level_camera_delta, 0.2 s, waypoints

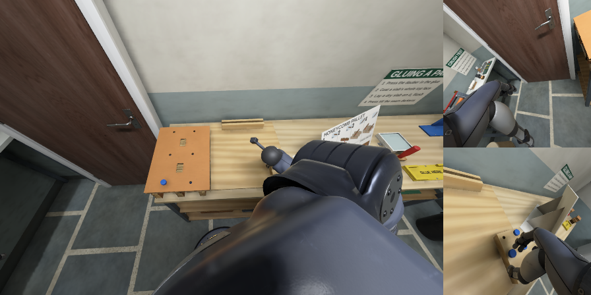R 254 655 356, 0 100 -1, 79 0 62, 37, tips 15 21 124, 24 72 126, 6 73 125, -10 40 66, -22 39 60. L -534 468 -66, 0 100 0, 61 0 -79, 96, tips 15 12 123, 21 -106 124, 4 -106 125, -13 -107 122, -28 -104 102. Base. Head -38 55. Camera 766, 0 82 57, 100 0 0

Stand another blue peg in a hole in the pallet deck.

R529509505500508500501t500500500i500500500m500499500r500500500l500500500 L500500500 B500500500
